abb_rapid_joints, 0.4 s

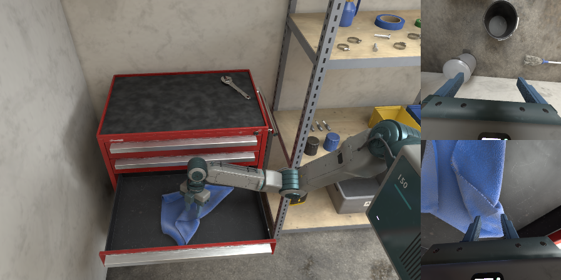R joints 25 21 79 30 -98 -53, 630 -388 735, 12 17 -98, -78 63 2, 40. L joints 48 0 68 0 -116 0, 724 240 871, 0 0 -100, 0 100 0, 110. Torso joints 703. Camera 615 338 1779, -6 -74 -68, -100 8 0
T_ROB_R: MoveAbsJ [25.3,21.5,78.8,30.3,-98.5,-53.1], vmax, fine, tool0;
T_ROB_R: g_MoveTo 39.7;
T_ROB_L: MoveAbsJ [47.9,0.0,67.8,0.0,-115.7,0.0], vmax, fine, tool0;
T_ROB_L: g_MoveTo 110.0;
Set_torso [703.5];

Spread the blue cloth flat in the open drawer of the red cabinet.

T_ROB_R: MoveAbsJ [24.6,20.3,81.4,27.5,-99.9,-51.3], vmax, fine, tool0;
T_ROB_L: MoveAbsJ [47.9,0.1,67.8,0.1,-115.6,0.0], vmax, fine, tool0;
